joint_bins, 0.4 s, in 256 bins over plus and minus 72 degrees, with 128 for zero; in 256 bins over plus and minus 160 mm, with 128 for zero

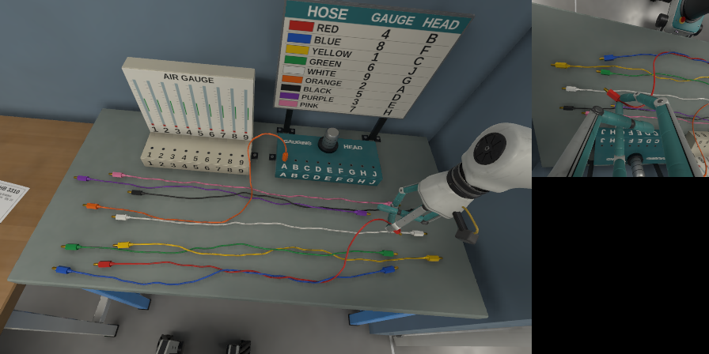R joints -24 118 2 84 -53 66 103, 500 -504 126, 4 12 -99, 35 93 12, 33, tips 0 53 154, 7 1 199, -7 1 199. Torso joints 334. Base. Camera 236 -191 692, 54 -1 -84, 7 -100 6

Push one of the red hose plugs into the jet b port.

109 115 147 133 158 100 130 45 128 128 128 128 128 128 128 128 128 128 128 128 128
